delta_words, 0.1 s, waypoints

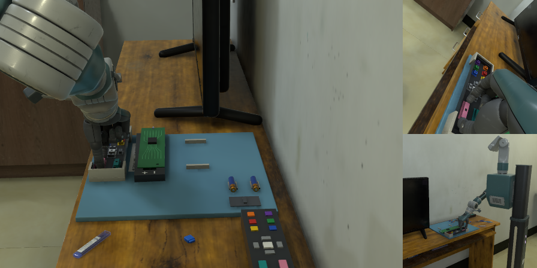R -192 479 1012, -1 100 5, -1 -5 100, 16, tips 15 26 124, 15 69 125, 7 44 67, -10 41 60, -21 40 55. Base. Camera 516, 0 39 92, 100 1 0

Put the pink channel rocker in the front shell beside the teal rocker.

R up 1 tipaway 1 open 3t500499500i500501500m500500501r500500501l500500501 B500500500
